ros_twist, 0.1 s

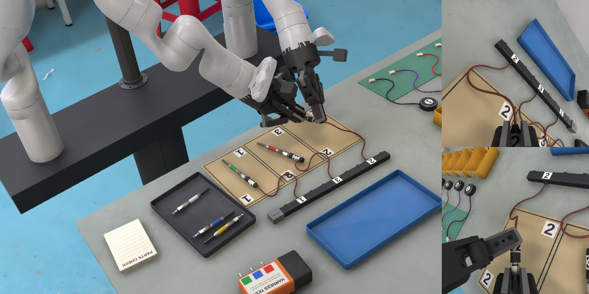R 546 112 79, 26 63 -74, 39 -77 -51, 8. L 574 155 74, 69 -29 -66, 34 -68 65, 11. Camera 1265 -492 794, -67 38 -64, 58 80 -14

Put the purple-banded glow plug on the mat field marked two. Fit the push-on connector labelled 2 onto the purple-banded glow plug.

right_twist: {linear: {x: -0.026, y: 0.012, z: -0.016}, angular: {x: -0.07, y: 0.02, z: 0.04}}
right_gripper: {position: 0.000}
left_twist: {linear: {x: 0.027, y: 0.017, z: 0.014}, angular: {x: 0.01, y: -0.02, z: 0.05}}
left_gripper: {position: 0.000}
